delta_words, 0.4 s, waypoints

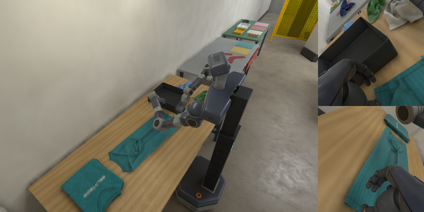R 192 1104 1172, 0 100 0, -64 0 -77, 33, tips 15 23 124, 24 71 126, 6 72 126, -10 40 66, -22 39 60. L 27 1106 1286, 0 100 -1, -64 0 -77, 33, tips 15 -23 124, 24 -71 125, 6 -71 125, -10 -40 66, -21 -39 60. Base. Camera 1987, 0 64 77, 100 0 0

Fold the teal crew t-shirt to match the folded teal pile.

R left 7 down 56 near 11 tipnear 1 ccw 1 tipleft 1 open 1t500499500i500501500m500500500l500500500 L left 1 down 54 away 10 tipaway 1 tipright 1 open 1t500501500i500499500m500499500r500500500l501500500 B500500500
